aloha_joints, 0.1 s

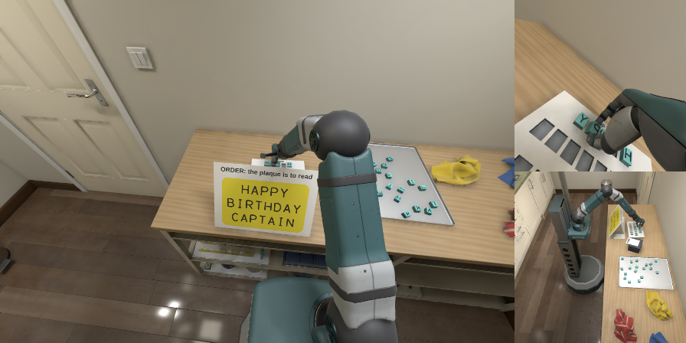R joints -15 45 98 1 12, 662 183 36, -2 13 -99, 100 9 -1, 10, tips 15 29 124, 15 63 125, 7 45 63. Torso joints 620. Base. Camera 16 182 747, 63 7 -77, 12 -99 0
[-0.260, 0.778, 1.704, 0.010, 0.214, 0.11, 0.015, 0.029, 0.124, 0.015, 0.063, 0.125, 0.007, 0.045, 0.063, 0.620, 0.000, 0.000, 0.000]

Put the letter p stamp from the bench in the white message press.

[-0.258, 0.779, 1.703, 0.011, 0.213, 0.14, 0.015, 0.026, 0.124, 0.015, 0.066, 0.125, 0.007, 0.045, 0.063, 0.620, 0.000, 0.000, 0.000]
